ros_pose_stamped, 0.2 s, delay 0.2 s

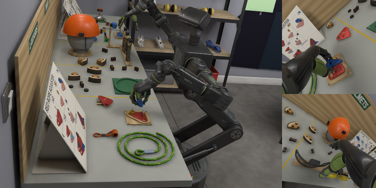R 395 -304 1081, 0 1 -100, 100 -9 0, 96, tips 15 -12 123, 21 106 124, 4 106 125, -13 107 122, -28 104 102. L 366 463 931, 1 -1 -100, -100 -5 -1, 24, tips 15 -26 124, 24 -65 125, 6 -64 125, -10 -43 56, -22 -42 51. Base. Camera 570 1849 1659, -13 -89 -44, -99 9 12
right_pose: {position: {x: 0.3945, y: -0.3037, z: 1.0806}, orientation: {x: -0.739, y: -0.674, z: -0.004, w: 0.002}}
right_gripper: {position: 0.0960}
right_thumb: {thumb_x: 0.0150, thumb_y: -0.0120, thumb_z: 0.1231}
right_index: {index_x: 0.0211, index_y: 0.1057, index_z: 0.1242}
right_middle: {middle_x: 0.0040, middle_y: 0.1063, middle_z: 0.1253}
right_ring: {ring_x: -0.0125, ring_y: 0.1067, ring_z: 0.1216}
right_little: {little_x: -0.0281, little_y: 0.1044, little_z: 0.1022}
left_pose: {position: {x: 0.3659, y: 0.4635, z: 0.9308}, orientation: {x: -0.724, y: 0.690, z: -0.006, w: 0.000}}
left_gripper: {position: 0.0236}
left_thumb: {thumb_x: 0.0146, thumb_y: -0.0259, thumb_z: 0.1241}
left_index: {index_x: 0.0238, index_y: -0.0647, index_z: 0.1254}
left_middle: {middle_x: 0.0058, middle_y: -0.0645, middle_z: 0.1250}
left_ring: {ring_x: -0.0099, ring_y: -0.0428, ring_z: 0.0558}
left_little: {little_x: -0.0218, little_y: -0.0418, little_z: 0.0509}
base: {forward: 0.0000, left: 0.0000, turn_left: 0.000}

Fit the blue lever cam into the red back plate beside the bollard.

right_pose: {position: {x: 0.3944, y: -0.3038, z: 1.0808}, orientation: {x: -0.739, y: -0.674, z: -0.004, w: 0.001}}
right_thumb: {thumb_x: 0.0149, thumb_y: -0.0120, thumb_z: 0.1231}
left_pose: {position: {x: 0.3450, y: 0.4590, z: 0.9253}, orientation: {x: -0.716, y: 0.698, z: -0.004, w: -0.005}}
left_gripper: {position: 0.0088}
left_thumb: {thumb_x: 0.0161, thumb_y: -0.0429, thumb_z: 0.1193}
left_index: {index_x: 0.0225, index_y: -0.0546, index_z: 0.1224}
left_middle: {middle_x: 0.0055, middle_y: -0.0570, middle_z: 0.1217}
left_ring: {ring_x: -0.0102, ring_y: -0.0422, ring_z: 0.0559}
left_little: {little_x: -0.0213, little_y: -0.0414, little_z: 0.0509}
base: {forward: 0.0002, left: 0.0003, turn_left: 0.000}
